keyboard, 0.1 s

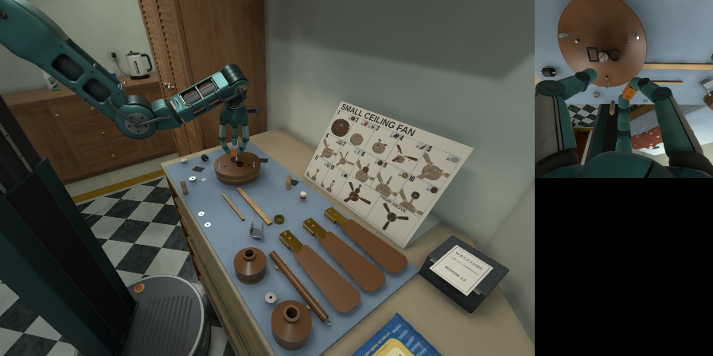R -124 414 763, -10 99 -7, 7 -6 -100, 44, tips 0 -52 153, 17 10 158, -17 10 158. Base. Camera 566, -1 58 81, 100 2 0

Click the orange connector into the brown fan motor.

> a4 f9 w17 i2 q7 x15
